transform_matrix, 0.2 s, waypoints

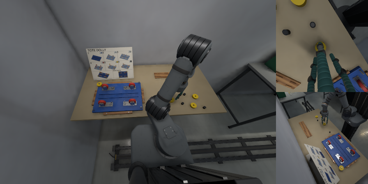R 403 -153 57, -1 0 -100, -100 0 1, 62. Base. Camera 11 166 734, 56 -4 -83, -6 -100 0
matrix: -0.001 -1.000 -0.007 0.403 -1.000 0.001 0.000 -0.153 0.000 0.007 -1.000 0.057; gripper: 0.062
base: 0.000 0.000 0.000

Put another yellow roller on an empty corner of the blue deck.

matrix: -0.001 -1.000 -0.007 0.403 -1.000 0.001 0.001 -0.153 -0.001 0.007 -1.000 0.057
